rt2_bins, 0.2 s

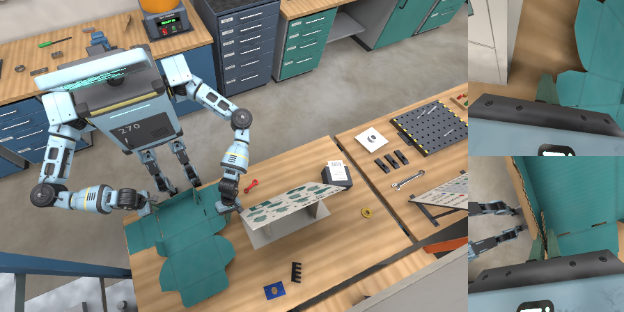R 409 -85 60, 0 26 -97, 100 -7 -2, 7. L 605 220 34, 44 -24 -86, 0 -96 27, 0. Base. Camera 885 180 1151, -47 16 -87, 39 92 -4

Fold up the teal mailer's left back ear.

0 128 128 128 128 128 128 255 128 119 144 129 128 128 255 128 128 128
